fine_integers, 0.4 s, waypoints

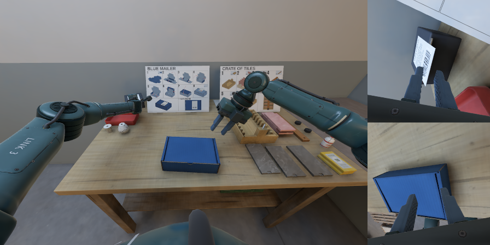R 503 -93 134, -4 41 -91, 4 -91 -41, 40. L 783 392 86, 82 46 -34, -30 -17 -94, 20. Base. Head 6 37. Camera 116 9 454, 79 8 -60, 10 -99 0
50348,-9305,13429,-27226,-652,384,3958,78295,39203,8553,-17132,10061,-6978,1989,0,0,0,1003,6478

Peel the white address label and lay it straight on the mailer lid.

50339,-9336,13379,-27224,-641,427,3958,79454,39873,8337,-17141,10181,-6977,1992,29,-1,0,999,6478
